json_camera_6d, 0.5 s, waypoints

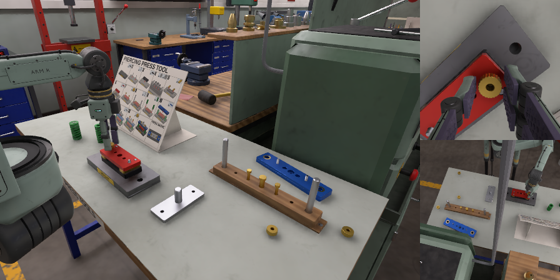R -314 6 818, -2 88 47, -7 -47 88, 31. Base. Camera 485, 2 -88 -47
{"arm": {"position": [-0.314, 0.006, 0.818], "rotation": [-0.997, 0.014, -0.072, -0.070, -0.470, 0.880], "gripper": 0.031}, "base": [0.000, 0.000, 0.000]}

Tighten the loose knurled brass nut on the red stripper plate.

{"arm": {"position": [-0.314, 0.006, 0.819], "rotation": [-0.391, 0.427, -0.815, -0.920, -0.199, 0.337], "gripper": 0.031}, "base": [0.000, 0.000, 0.000]}
